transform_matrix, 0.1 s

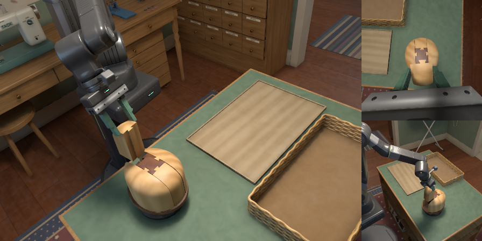R 469 -292 311, 41 1 -91, 3 -100 0, 51. Base. Camera 1012 -601 840, -53 51 -67, 77 62 -14
matrix: 0.911 0.031 0.412 0.469 0.030 -1.000 0.008 -0.292 0.412 0.005 -0.911 0.311; gripper: 0.051
base: 0.000 0.000 0.000

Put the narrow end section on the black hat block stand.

matrix: 0.909 0.022 0.416 0.469 0.017 -1.000 0.016 -0.291 0.416 -0.007 -0.909 0.309; gripper: 0.041
